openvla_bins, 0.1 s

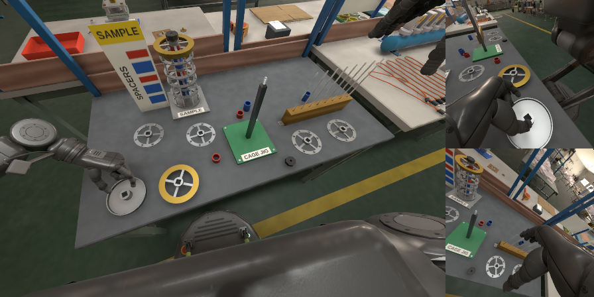R 308 -175 255, -2 50 87, -19 -86 48, 96, tips 15 -12 123, 21 106 124, 4 106 125, -13 107 122, -28 104 102. L -318 119 463, 11 84 53, -96 23 -16, 36, tips 15 -12 124, 16 -82 125, 6 -44 74, -10 -40 66, -22 -39 60. Base. Head -11 53. Camera 540, 2 -50 -87

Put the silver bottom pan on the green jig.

128 128 128 128 128 128 255 128 128 128 128 128 128 128 128 128 128 128 128 128 128 128 125 130 130 128 129 130 97 128 128 128 128 128 128 128 128 128 128 128 128 128 128 128 128 128 128 128 128
